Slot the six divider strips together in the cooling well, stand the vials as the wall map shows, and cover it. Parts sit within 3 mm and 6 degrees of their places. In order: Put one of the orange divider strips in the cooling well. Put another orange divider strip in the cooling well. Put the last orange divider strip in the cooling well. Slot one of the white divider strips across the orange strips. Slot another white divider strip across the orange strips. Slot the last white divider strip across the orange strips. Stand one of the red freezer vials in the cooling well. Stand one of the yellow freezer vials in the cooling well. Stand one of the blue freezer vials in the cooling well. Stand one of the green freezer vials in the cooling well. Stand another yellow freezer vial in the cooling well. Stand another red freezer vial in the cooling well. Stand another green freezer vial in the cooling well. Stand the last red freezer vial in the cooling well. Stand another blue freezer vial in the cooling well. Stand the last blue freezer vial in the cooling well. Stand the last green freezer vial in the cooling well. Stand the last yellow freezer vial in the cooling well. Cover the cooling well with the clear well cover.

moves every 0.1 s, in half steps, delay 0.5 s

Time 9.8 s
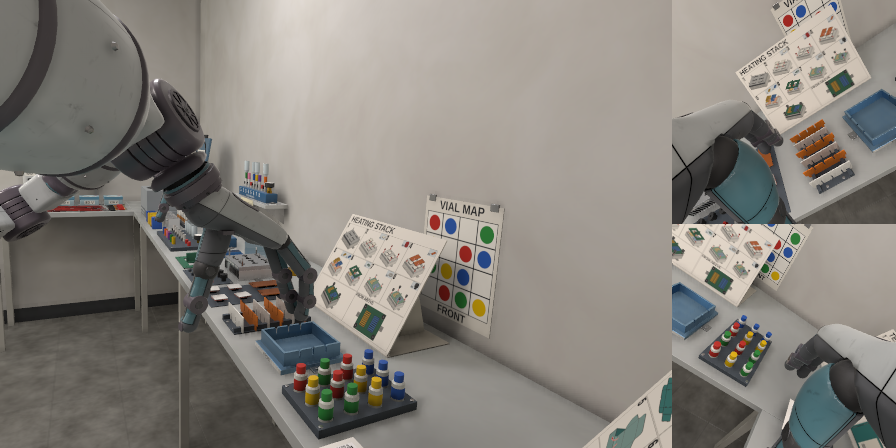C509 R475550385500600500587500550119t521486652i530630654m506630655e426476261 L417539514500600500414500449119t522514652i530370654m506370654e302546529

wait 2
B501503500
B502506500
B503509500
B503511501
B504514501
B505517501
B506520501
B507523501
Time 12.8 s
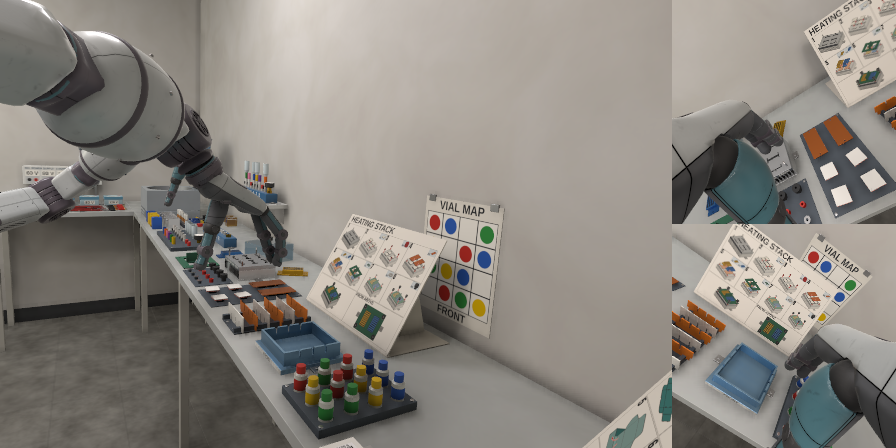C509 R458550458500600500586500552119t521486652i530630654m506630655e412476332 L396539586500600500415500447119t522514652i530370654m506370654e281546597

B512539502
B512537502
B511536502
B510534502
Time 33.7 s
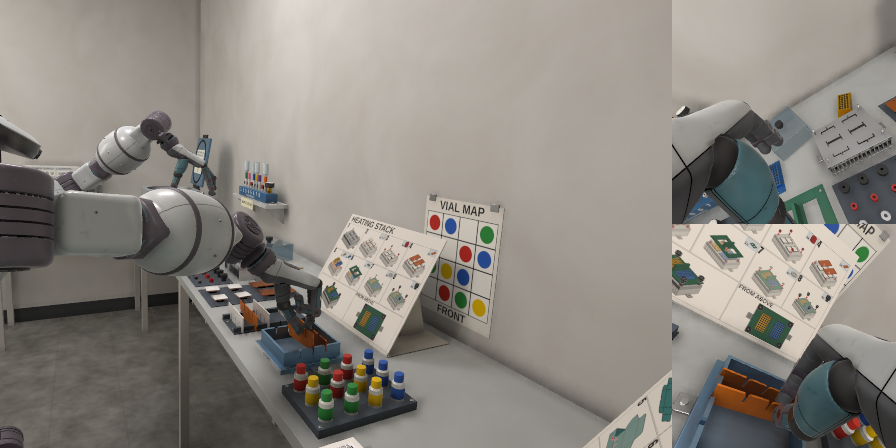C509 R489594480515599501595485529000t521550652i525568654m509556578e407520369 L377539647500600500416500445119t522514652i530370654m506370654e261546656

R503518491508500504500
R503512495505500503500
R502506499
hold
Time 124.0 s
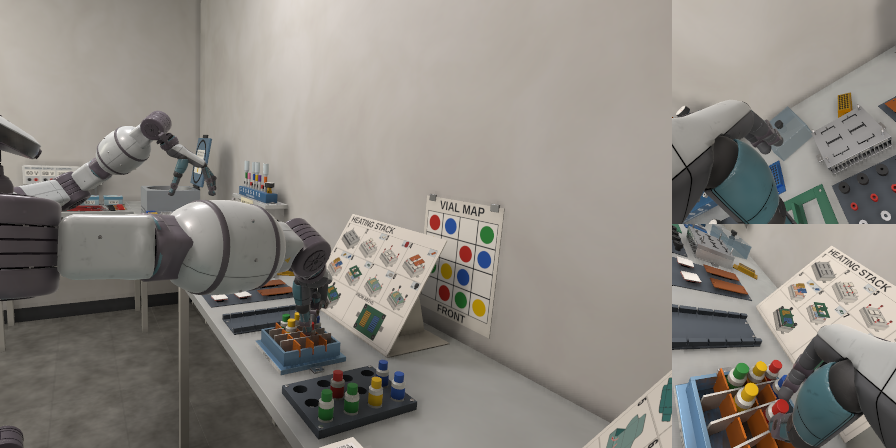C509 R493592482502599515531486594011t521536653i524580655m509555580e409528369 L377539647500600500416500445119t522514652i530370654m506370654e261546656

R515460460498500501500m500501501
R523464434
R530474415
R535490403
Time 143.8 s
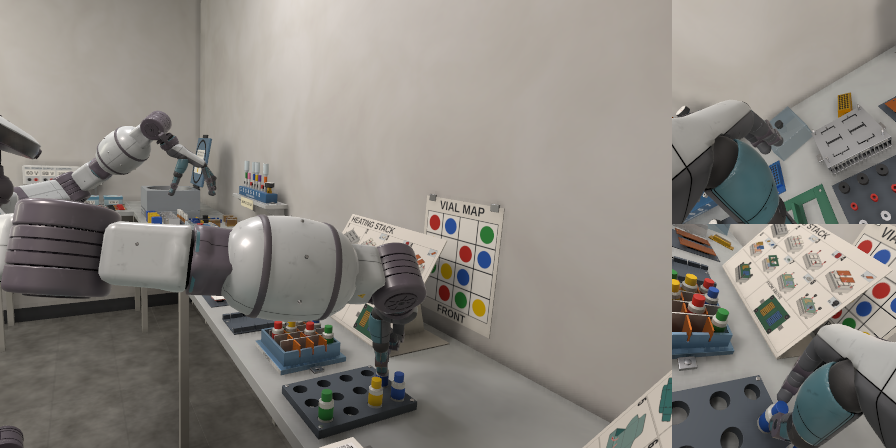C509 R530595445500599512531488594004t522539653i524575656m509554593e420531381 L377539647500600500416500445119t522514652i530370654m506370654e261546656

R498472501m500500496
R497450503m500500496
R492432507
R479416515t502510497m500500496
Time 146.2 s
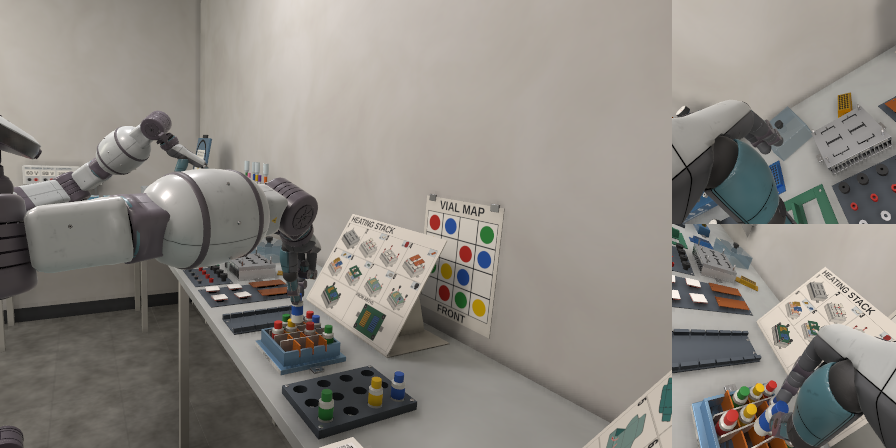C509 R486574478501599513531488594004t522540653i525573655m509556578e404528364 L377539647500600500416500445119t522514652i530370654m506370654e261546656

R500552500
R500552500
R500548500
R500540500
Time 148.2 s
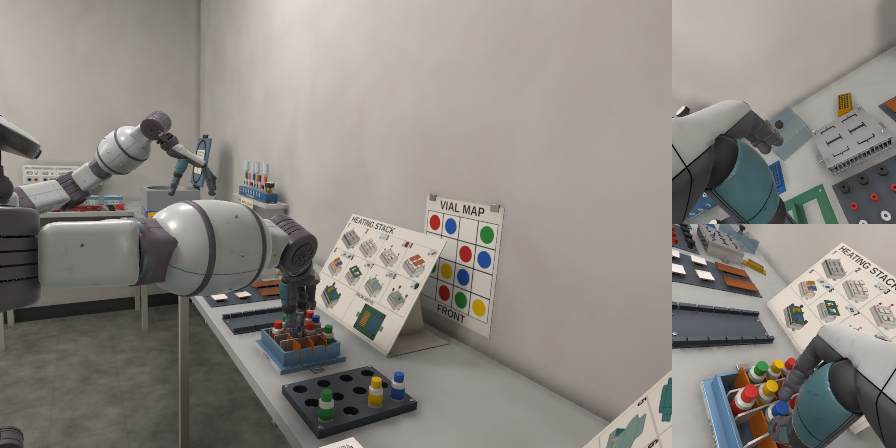C509 R486592479500599510531490594011t521535653i524578655m509556578e406530365 L377539647500600500416500445119t522514652i530370654m506370654e261546656

R553454454m500500503
R571466438502500499500m500500503
R581484429m500500503
R584500426
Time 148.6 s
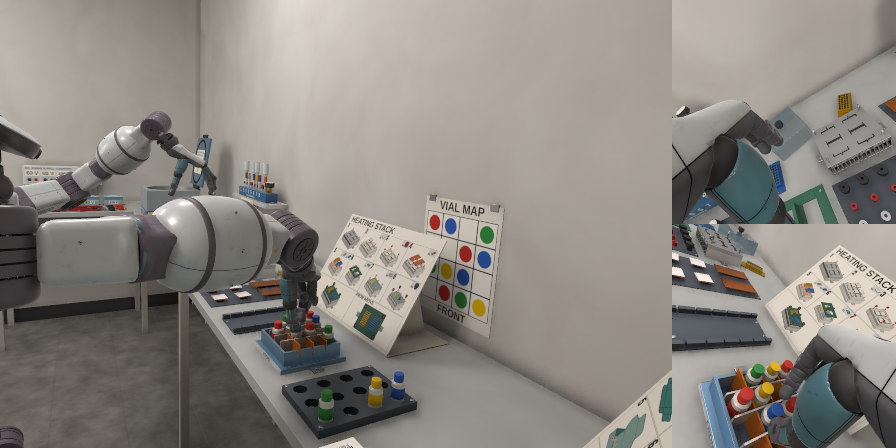C509 R487589478500599510531490594013t521535653i523581655m509554587e406530364 L377539647500600500416500445119t522514652i530370654m506370654e261546656

R584508428500500500500m500500502
R584514428
R582518428
R582522428
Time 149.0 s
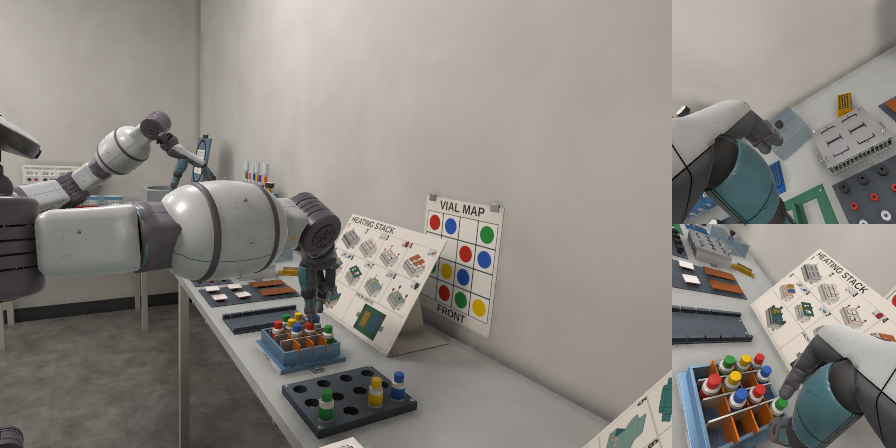C509 R500580466500599511531489594012t521535653i523581655m509554591e407528366 L377539647500600500416500445119t522514652i530370654m506370654e261546656

R577526432502502499500
R571524438
R557522449
R545516463e528518535
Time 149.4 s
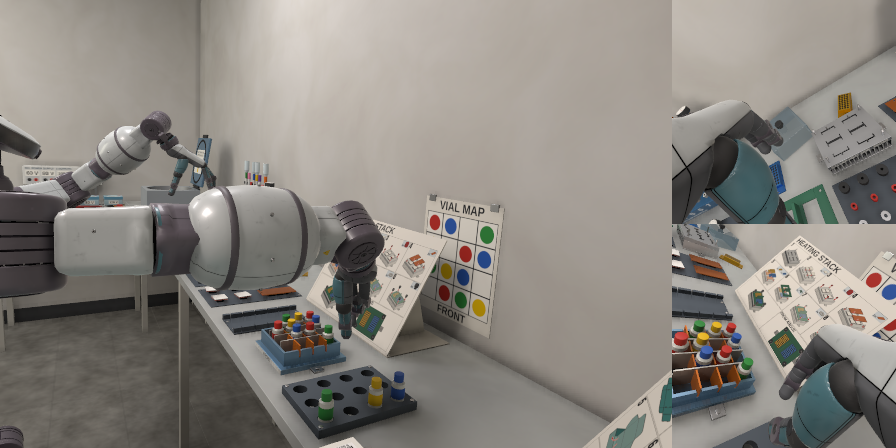C509 R515582453500599512531489594012t521535653i523581655m509554593e410527370 L377539647500600500416500445119t522514652i530370654m506370654e261546656

R530514476e520518525
R518508484499500498500e512516513
R508502493
hold
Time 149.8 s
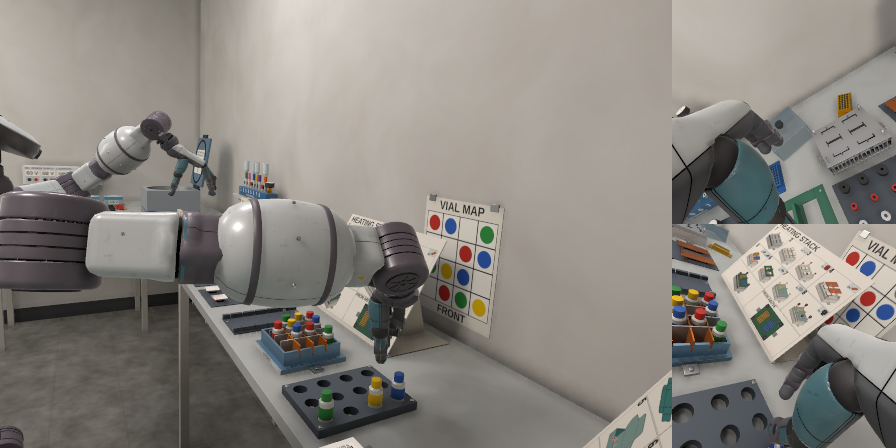C509 R531587438499599513532488594012t521535653i523581655m509554593e419529381 L377539647500600500416500445119t522514652i530370654m506370654e261546656

R500500500
hold
hold
hold
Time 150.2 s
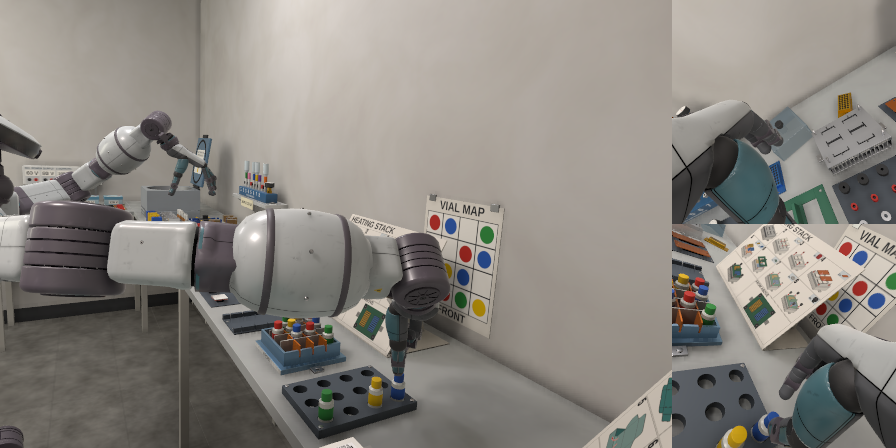C509 R536589434500599513532488594012t521535653i523581655m509554593e422532385 L377539647500600500416500445119t522514652i530370654m506370654e261546656

R500516500
R499530498498500501500
R499536498
R502526499
R502514499
hold
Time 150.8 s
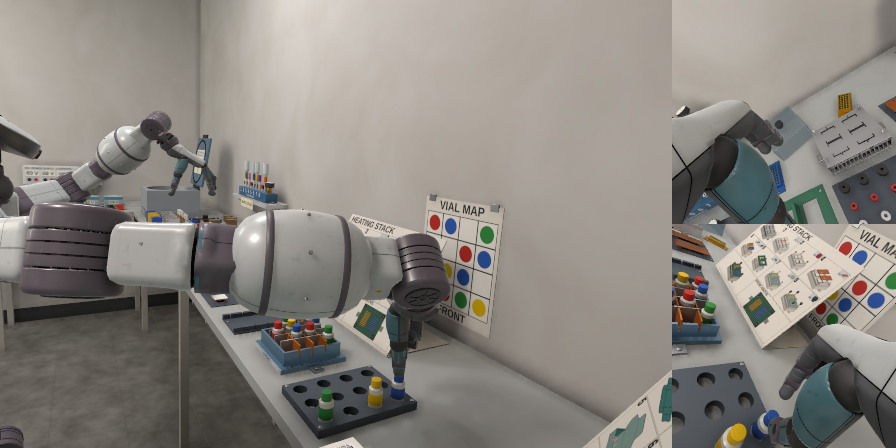C509 R536589434500599513532488594012t521535653i523581655m509554593e422532385 L377539647500600500416500445119t522514652i530370654m506370654e261546656

hold
Ri500499500
Rt500504500i500495500
hold
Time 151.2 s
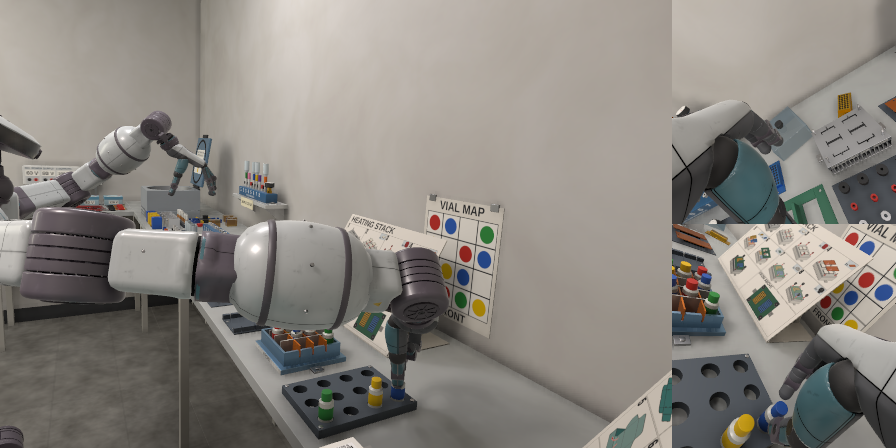C509 R536595434500599512532489594012t521535653i523581655m509554593e423534385 L377539647500600500416500445119t522514652i530370654m506370654e261546656

Ri500495500
Rt500503500i501495500
Ri501495500
Rt500500501i500499500
Rt500502499i500496498m500500499
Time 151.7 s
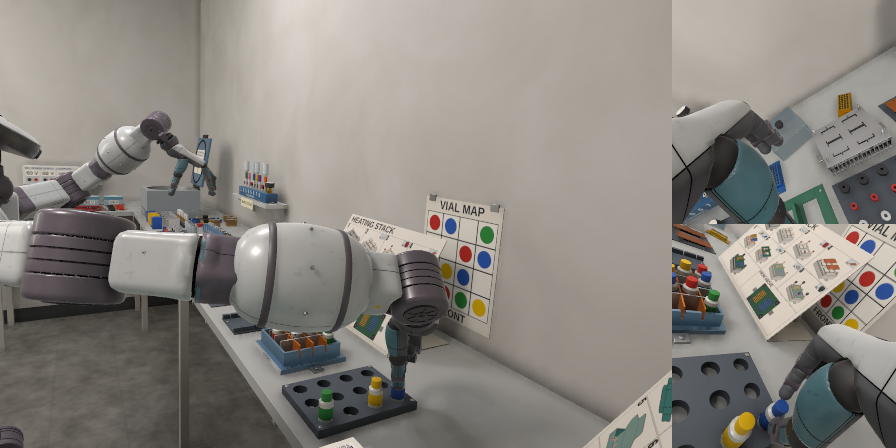C509 R536595434500599512532489594011t521536653i523580655m509554593e423534385 L377539647500600500416500445119t522514652i530370654m506370654e261546656

Rt501507498i501492497m500500496
Rt501511497i502489497
R500498500t501511497m500500496
R498486501t501511497m500500496
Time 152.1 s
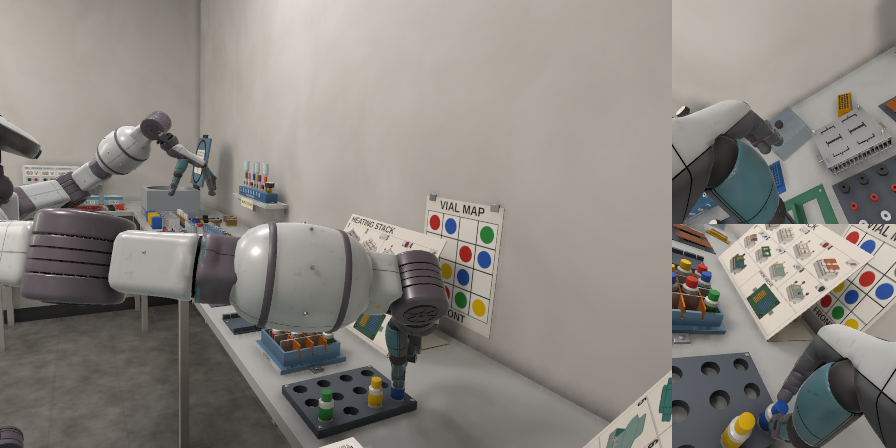C509 R536595434500599512532489594005t522539653i524574655m509554593e423534385 L377539647500600500416500445119t522514652i530370654m506370654e261546656

R499470503t501511497m500500496
R497448503m500500496
R494428508m500500496
R479414521
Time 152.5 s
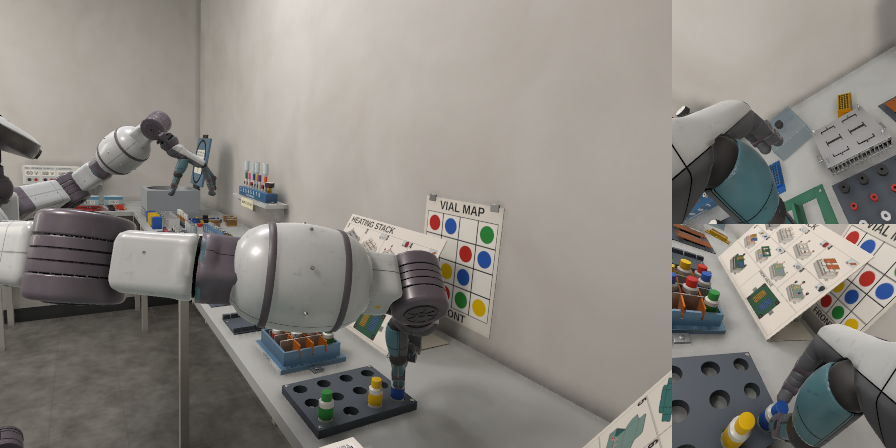C509 R536595434500599512532489594004t522539653i524572654m509554590e423534385 L377539647500600500416500445119t522514652i530370654m506370654e261546656

R465408536m500500496
R447418552
R437436566
R428460577t502511497m500501498
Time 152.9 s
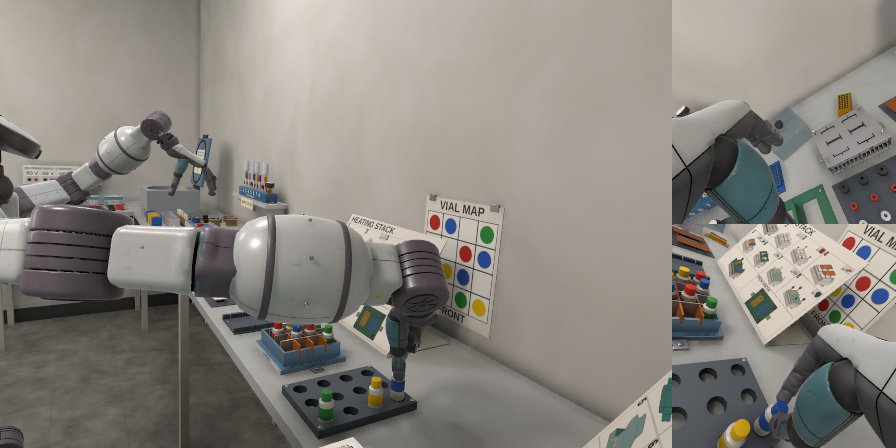C509 R536590434500599512532489594003t521540653i524573655m509554585e422532385 L377539647500600500416500445119t522514652i530370654m506370654e261546656

R422480579
R419498582
R421508581
R426518578
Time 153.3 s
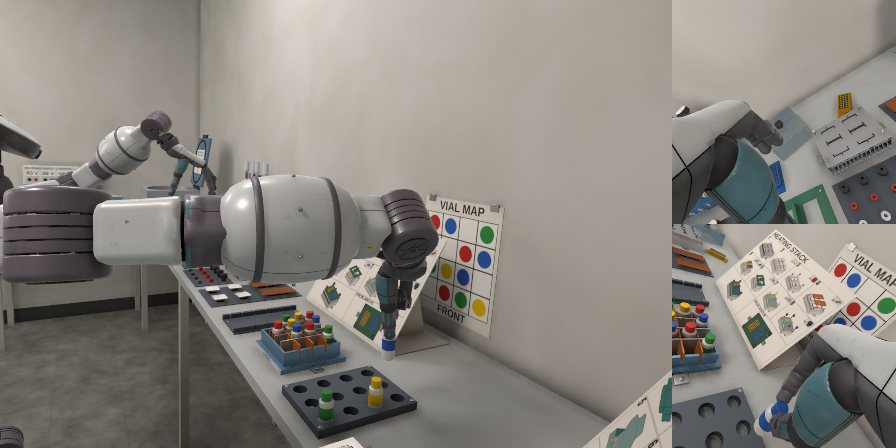C509 R528571443501599512532489594003t521540653i524573655m509554580e416525378 L377539647500600500416500445119t522514652i530370654m506370654e261546656

R433522569
R446524555
R459524542
R475522527
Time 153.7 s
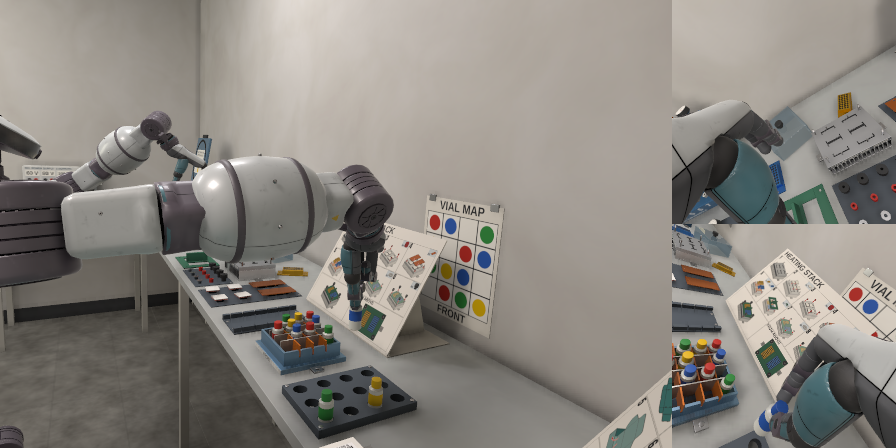C509 R512568459501599511532489594004t521540653i524573655m509555578e410525371 L377539647500600500416500445119t522514652i530370654m506370654e261546656

R486514515
R495508506
R498502501
hold
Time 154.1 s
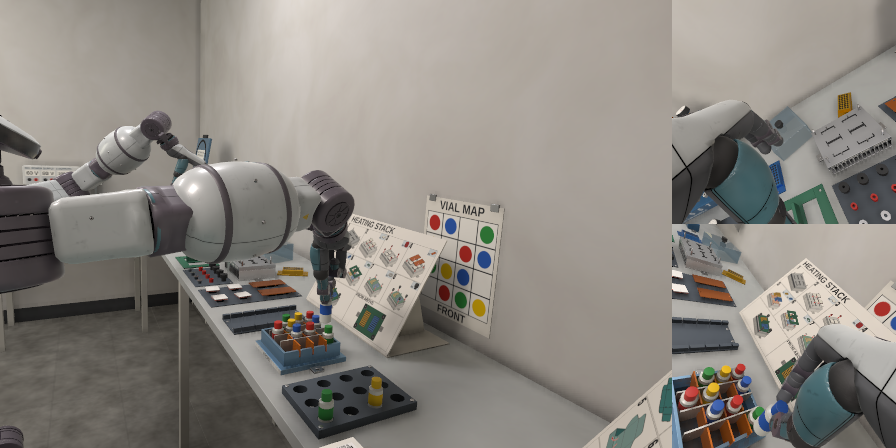C509 R499572473501599512532489594004t521540653i524573655m509555578e409526368 L377539647500600500416500445119t522514652i530370654m506370654e261546656

hold
R503514501498498501500
R503530501496500499500
R503546501496500499500
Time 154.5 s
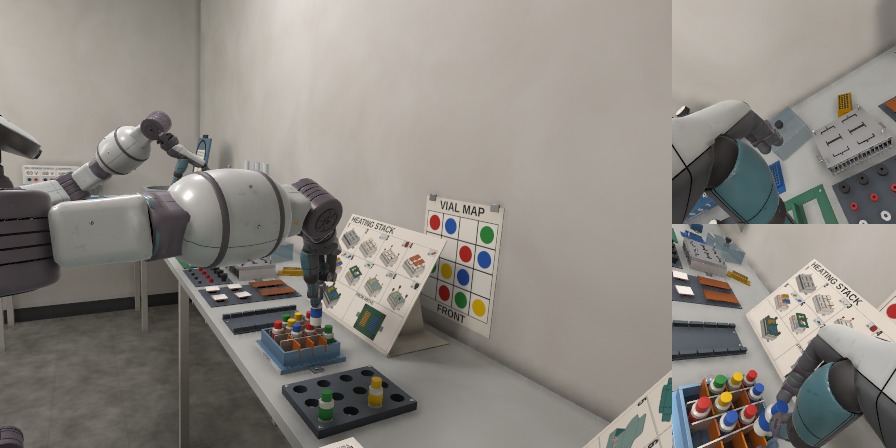C509 R497575476501599512532488594004t521540653i524573655m509555578e408527368 L377539647500600500416500445119t522514652i530370654m506370654e261546656

R500550500
R500552500
R500548500
R500540500
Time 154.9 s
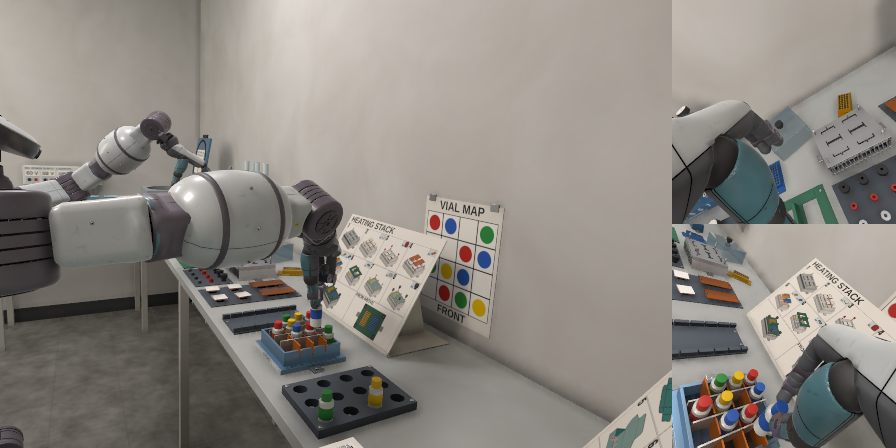C509 R497577476500599511531490594004t521540653i524573655m509555578e409527369 L377539647500600500416500445119t522514652i530370654m506370654e261546656

R500530500
R500518500
R500508500t502508498i501493498
R500502500t501503499i500498499
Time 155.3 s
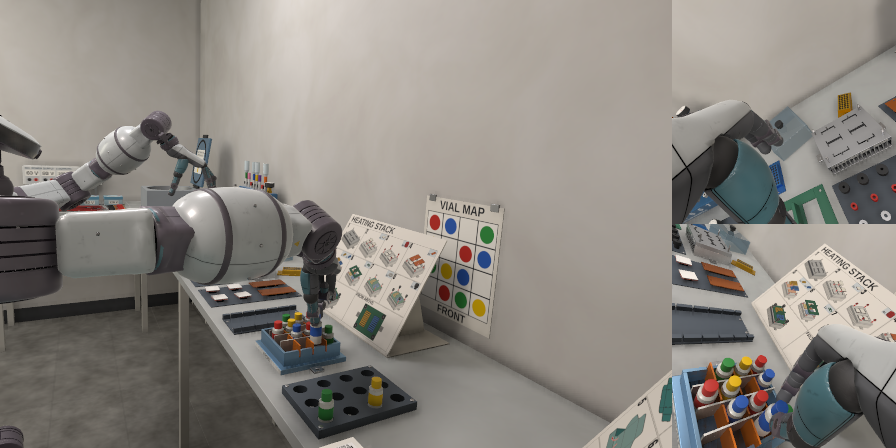C509 R497588476500600510531490595004t521540653i524573655m509555578e410529369 L377539647500600500416500445119t522514652i530370654m506370654e261546656

R500502500t500499500i500501500
hold
Rt500499500
R500500500t500499500i500501500
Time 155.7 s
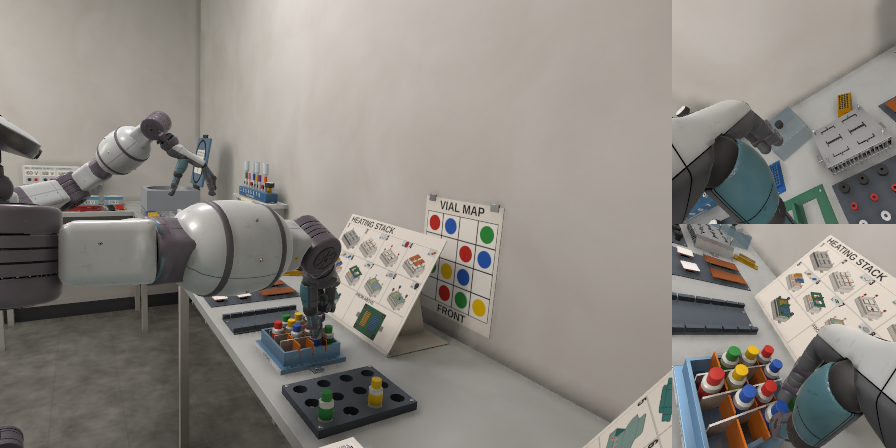C509 R497592476501599510531490595004t522540653i524573655m509555578e410530369 L377539647500600500416500445119t522514652i530370654m506370654e261546656

Rt500497500i500503500
Rt500495500i499508500m500499503
Rt500496500i499506500m500500507
R500498500t500499500m500501509
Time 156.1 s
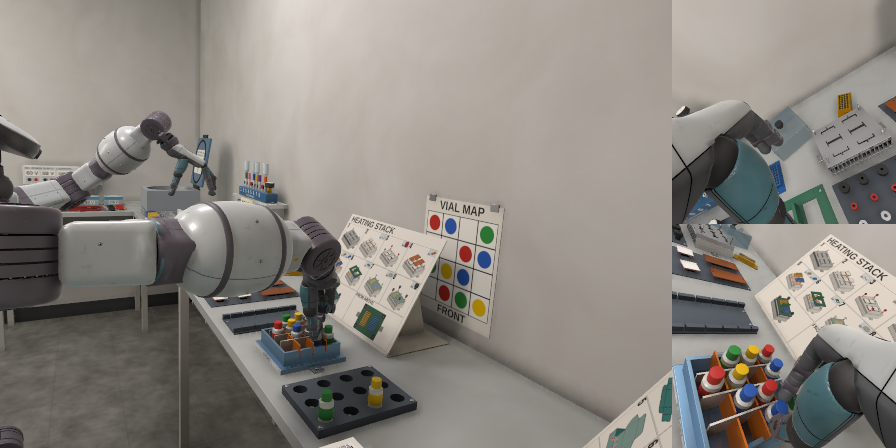C509 R497592476501599510531490595006t522538653i524574655m509555578e410530369 L377539647500600500416500445119t522514652i530370654m506370654e261546656

R499488498m500500508
R501476496m499501504
R501460483m499500503
R503452468m500500503
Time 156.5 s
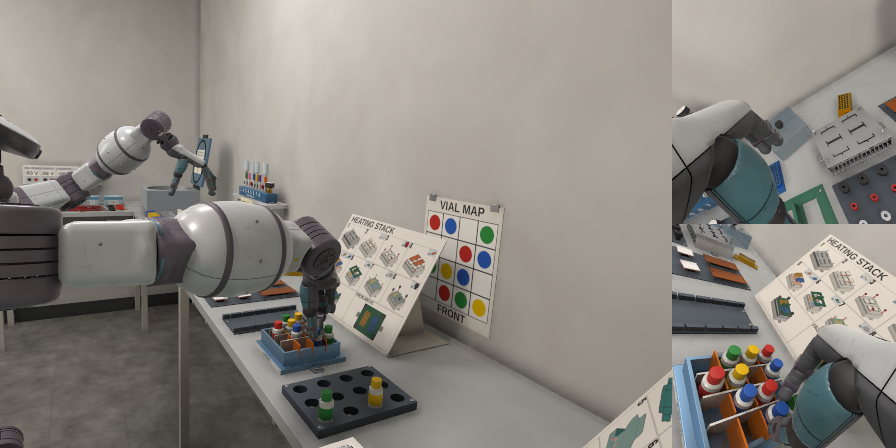C509 R497592476501599510531490595012t521534653i524579655m509555580e410530369 L377539647500600500416500445119t522514652i530370654m506370654e261546656

R507454441m500500502
R510464417503500501500m500500502
R512482402m500499502
R510496398
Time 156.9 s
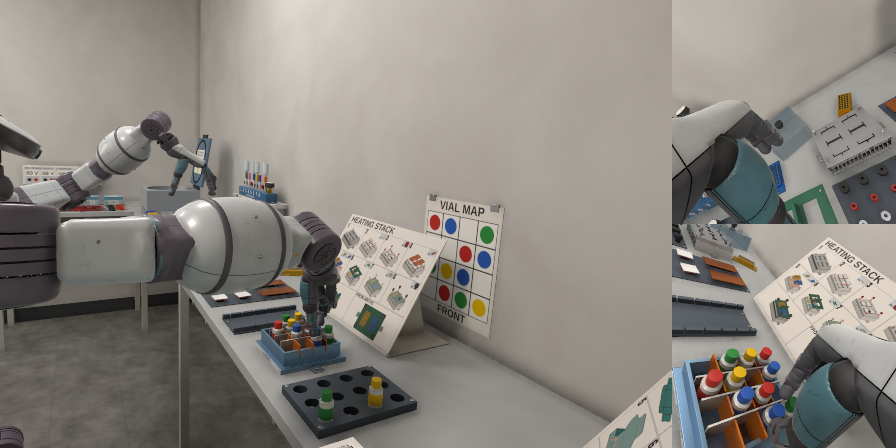C509 R497588474501599510531490595014t521534653i523581655m508555589e409530368 L377539647500600500416500445119t522514652i530370654m506370654e261546656

R511508400
R511514400
R512518402500500500500
R510522403
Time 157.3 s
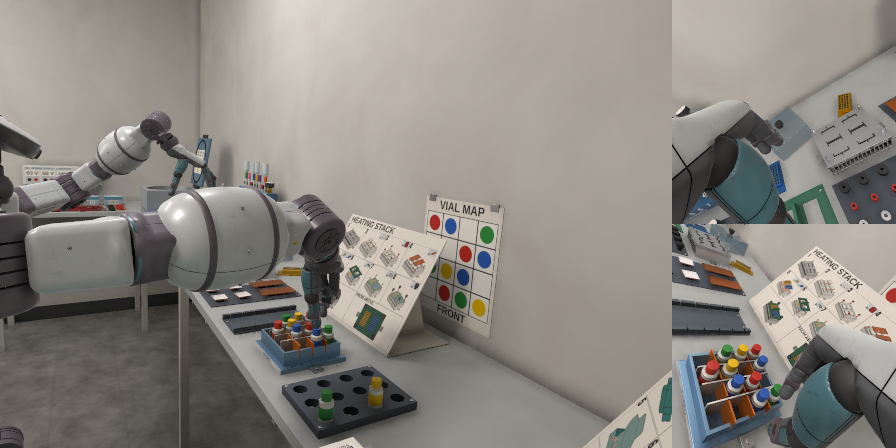C509 R499580459500599512531489594013t521534653i523581655m508555592e404534361 L377539647500600500416500445119t522514652i530370654m506370654e261546656

R509524407
R509524415
R508522432500500500500
R507518448
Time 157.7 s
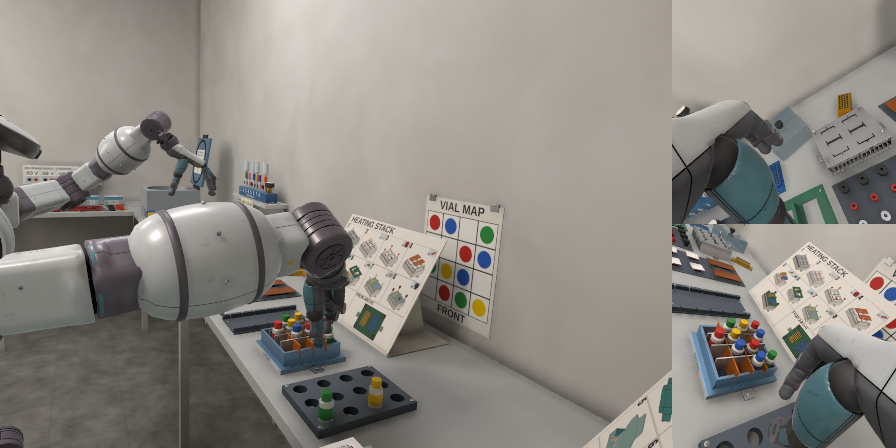C509 R500582442500599512531489594013t521534653i523581655m509554593e399540356 L377539647500600500416500445119t522514652i530370654m506370654e261546656

R504512465
R502506479
hold
hold
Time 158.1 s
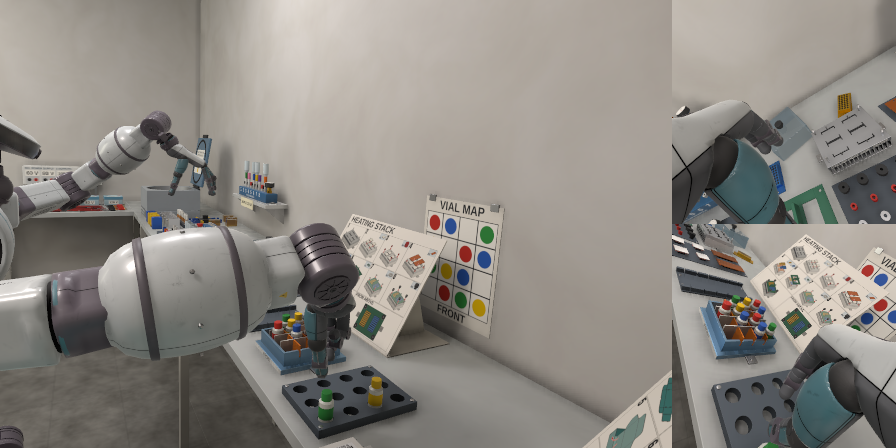C509 R502587424500599513531488594013t521534653i523581655m509554593e395548352 L377539647500600500416500445119t522514652i530370654m506370654e261546656

hold
R500516500
R502532499
R502536499
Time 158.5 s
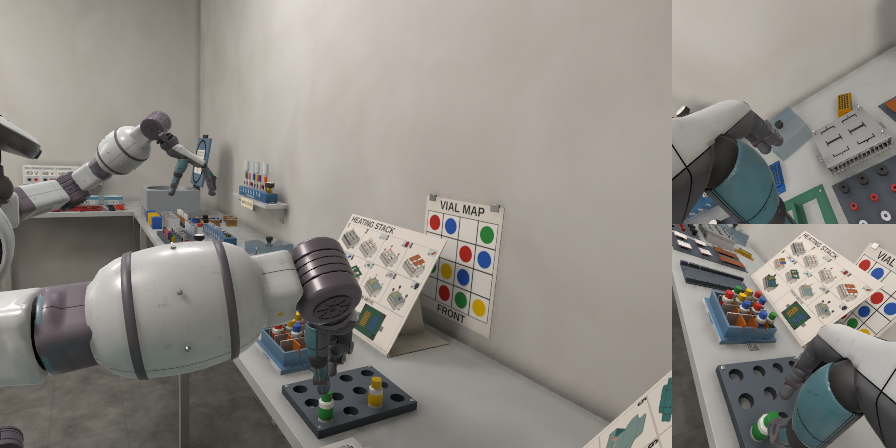C509 R503589417500599513531488594013t521534653i523581655m509554593e393550351 L377539647500600500416500445119t522514652i530370654m506370654e261546656

R502526499
R498514501
hold
hold
Rt500501500i500498500
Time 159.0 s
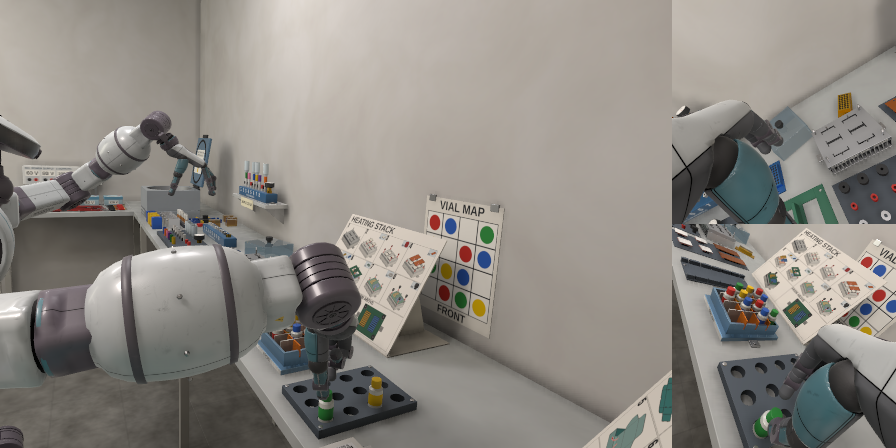C509 R503593417500599512531488594013t521534653i523581655m509554593e393551351 L377539647500600500416500445119t522514652i530370654m506370654e261546656

Rt500504500i500495500
Ri500495500
Rt500503500i501494500
Rt500503500i501494500
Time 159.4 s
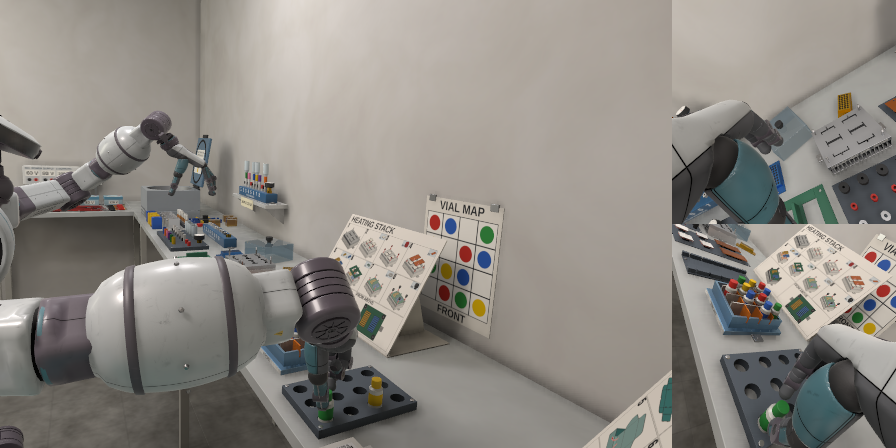C509 R503595417500599512531488594013t521534653i523581655m509554593e393551351 L377539647500600500416500445119t522514652i530370654m506370654e261546656

Rt500503500i501494500
Rt500499500i500499499
Rt500503499i500495498m500500499
Rt500509498i501491497m500499496
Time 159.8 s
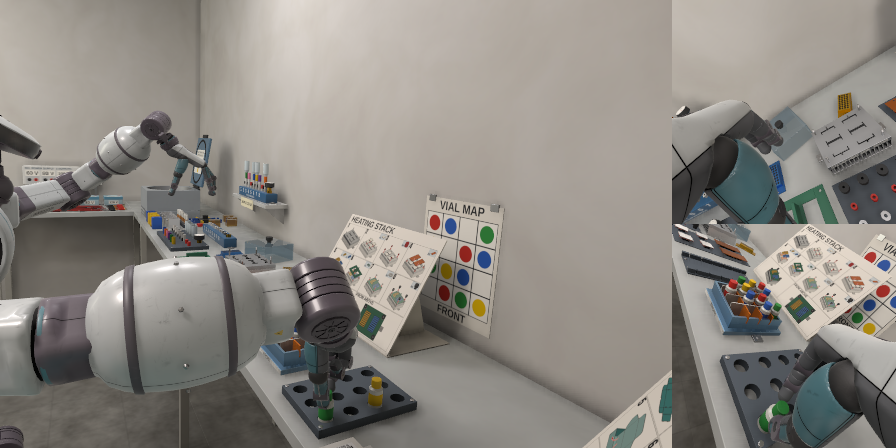C509 R503595417500599512531488594007t522538653i524576655m509554593e393551351 L377539647500600500416500445119t522514652i530370654m506370654e261546656

Rt501512497i502489497
R500498500m500500496
R500486500t502512497i502489497m500500496
R501470502m500500496
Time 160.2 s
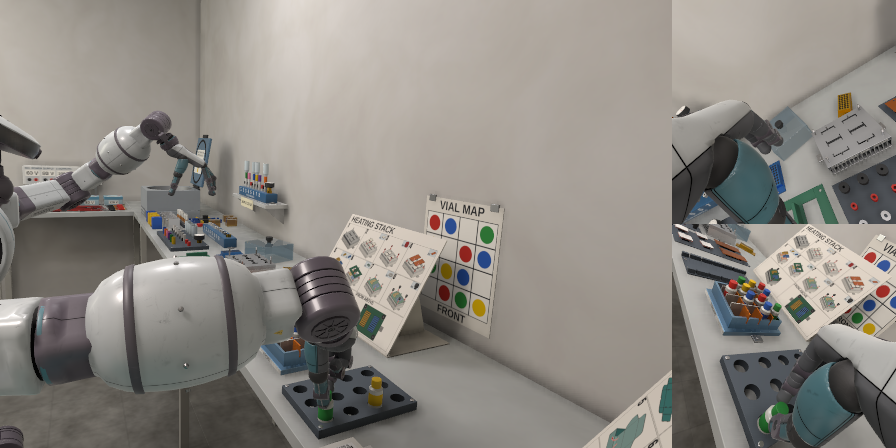C509 R503595417500599512531488594006t522538653i524573655m509554593e393551351 L377539647500600500416500445119t522514652i530370654m506370654e261546656

R498448507m500500496
R492432515m500500496
R483422539
R474424565m500500496
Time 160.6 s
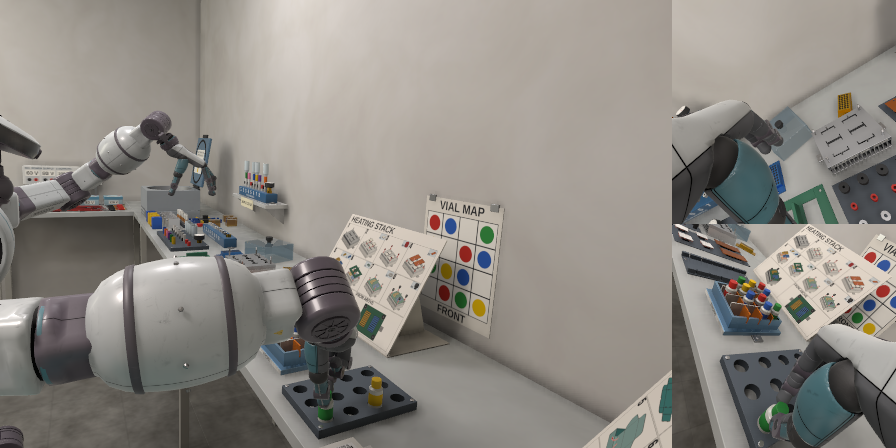C509 R503595417500599512531488594003t521539653i525572655m509554588e393551351 L377539647500600500416500445119t522514652i530370654m506370654e261546656

R464438587
R459456598
R457474605501500502500m500502498
R455488606
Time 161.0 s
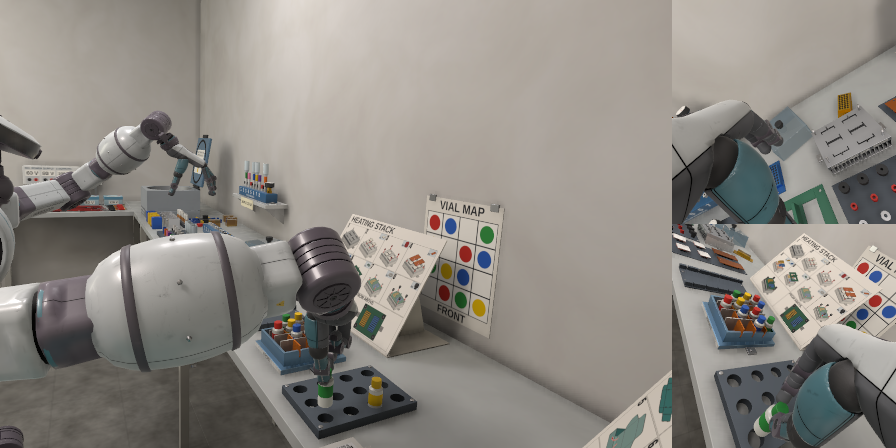C509 R502584419501599513531488594003t521539653i525572655m509554583e393550351 L377539647500600500416500445119t522514652i530370654m506370654e261546656

R455498606
R455504606e514484510
R458508601e517484516
R462512593
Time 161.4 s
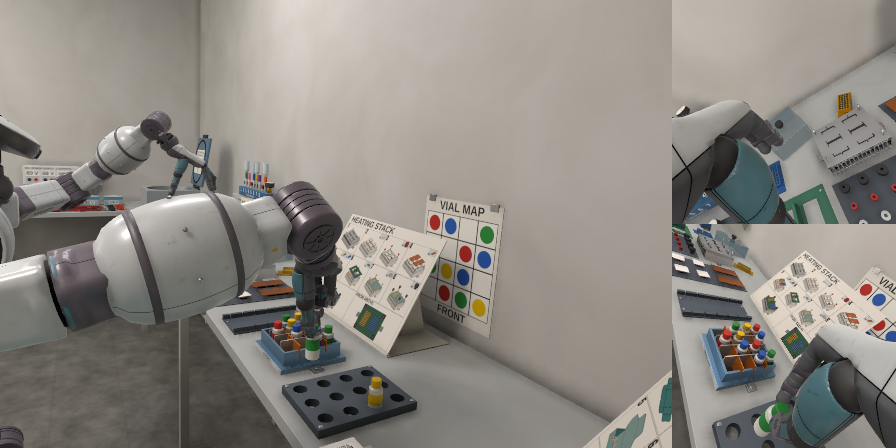C509 R494572440501599512531489594003t521539653i525572655m509554580e395545353 L377539647500600500416500445119t522514652i530370654m506370654e261546656

R469512577
R475512560
R483510539
R491506524
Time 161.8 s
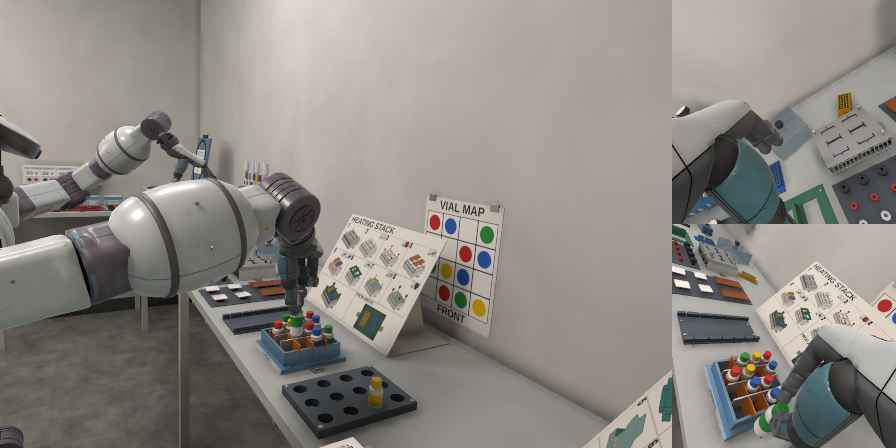C509 R485572461500599512532489594004t521539653i525572655m509556579e398541355 L377539647500600500416500445119t522514652i530370654m506370654e261546656

hold
hold
R500500500
hold
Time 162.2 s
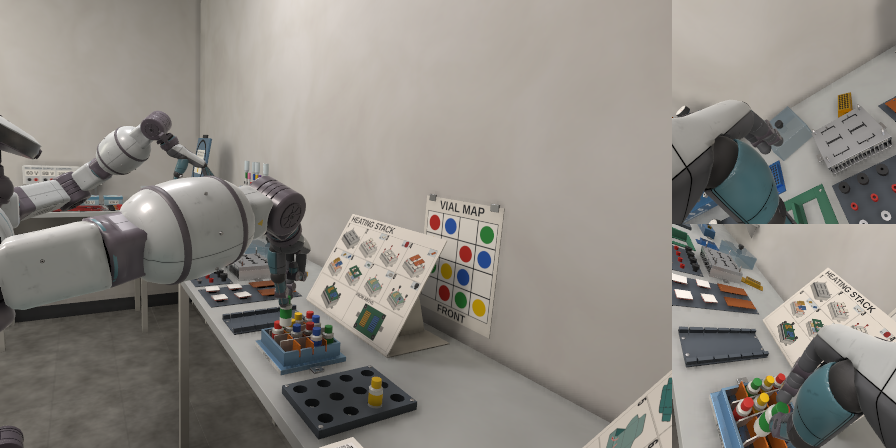C509 R480574473500599512531489594004t521539653i525572655m509556579e400537358 L377539647500600500416500445119t522514652i530370654m506370654e261546656

R500502500
R501514502497500499500
R501528502494500500500
R501542502496500499500
R500550500
R499554498
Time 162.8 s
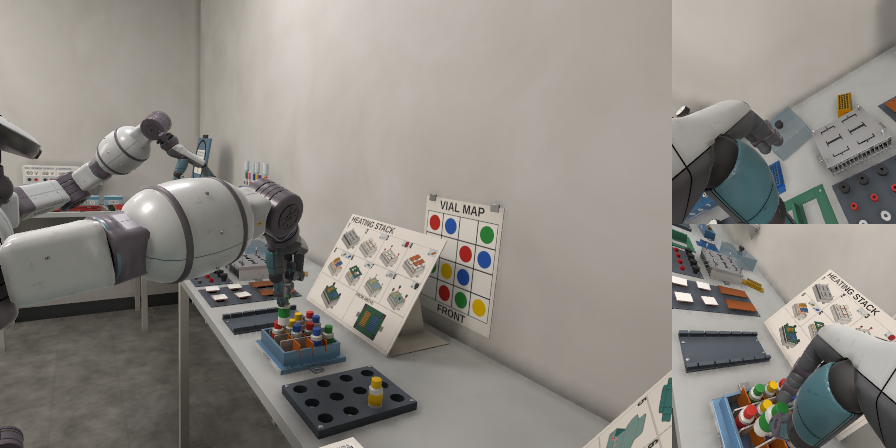C509 R479575475500599513531488594004t521539653i525572655m509556579e401537359 L377539647500600500416500445119t522514652i530370654m506370654e261546656

R500548500
R500540500
R500530500
R500518500
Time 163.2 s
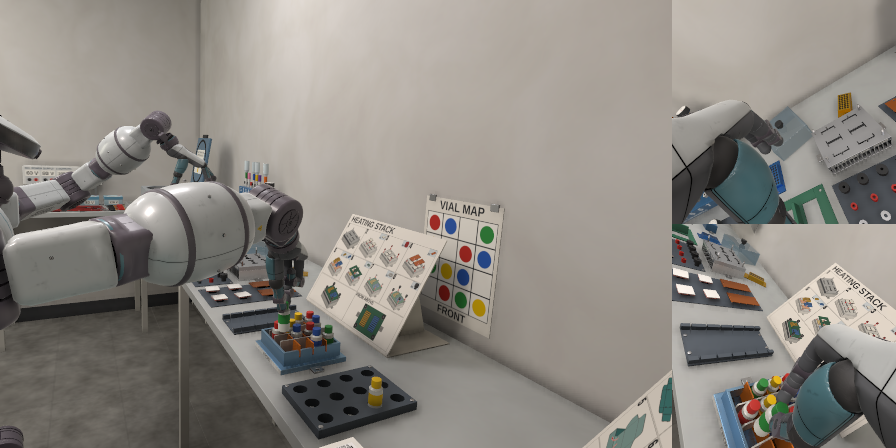C509 R479581476501599510531490594004t521539653i525572655m509556579e401537359 L377539647500600500416500445119t522514652i530370654m506370654e261546656

R500508500t502509498i501492498
R500504500t501503499i500497499
Rt500499500i500500499
Ri500501500
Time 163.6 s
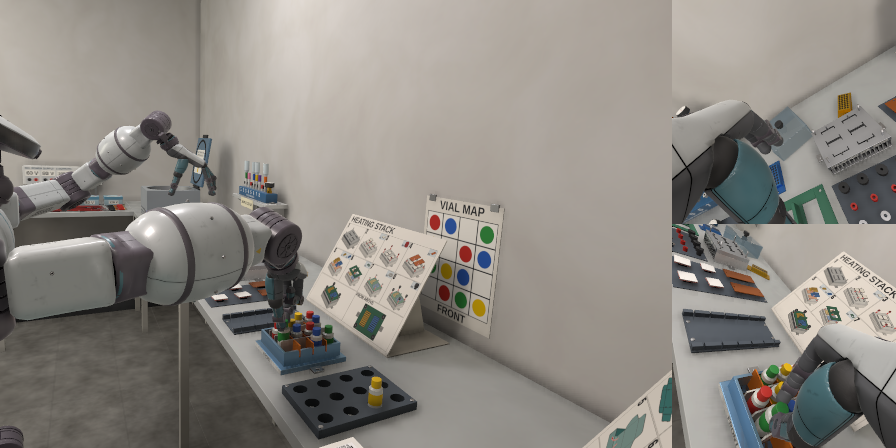C509 R479590475500599510531490594004t521539653i525572655m509556579e401539358 L377539647500600500416500445119t522514652i530370654m506370654e261546656

R500500500t500499500i500501500
Ri500501500
Rt500497500i500502500
Rt500494500i499508500m500499503
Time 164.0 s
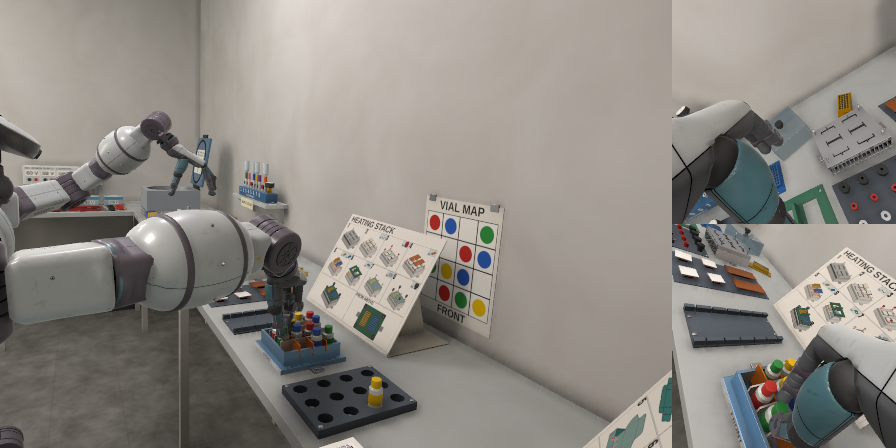C509 R479592475501599510531490594005t522539653i524573655m509556579e401539358 L377539647500600500416500445119t522514652i530370654m506370654e261546656

Rt500495500m500500505
Rt500498500i499505500m500499510
R500498500t500501500m500500506
R502488499t500502500m500501505
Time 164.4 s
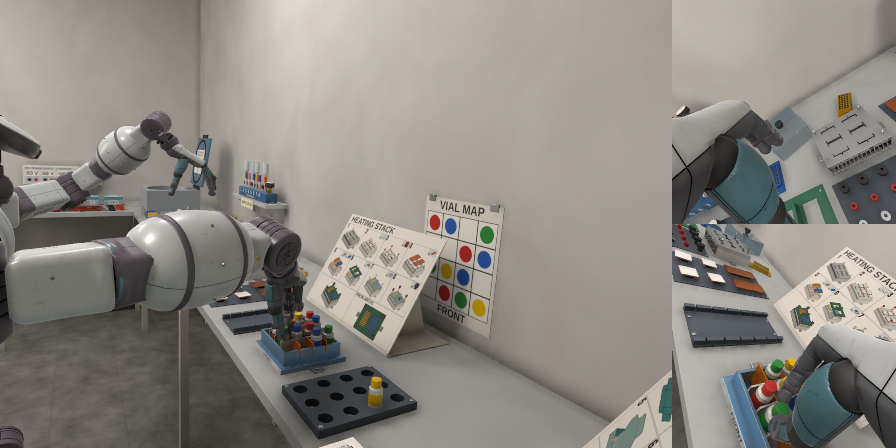C509 R479592475501599510531490594007t521537653i524574655m509556579e401539358 L377539647500600500416500445119t522514652i530370654m506370654e261546656

R505474496m500500503
R514458485m500500503
R527450473
R548456452m500500502
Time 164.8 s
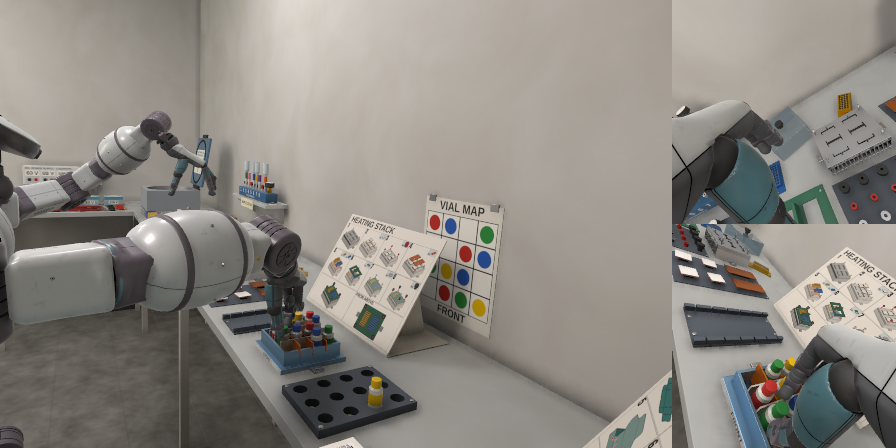C509 R479592475501599510531490594015t521533653i523582655m509555586e401539358 L377539647500600500416500445119t522514652i530370654m506370654e261546656

R566468436m500500502
R575484424
R576496422500500500500
R576506422
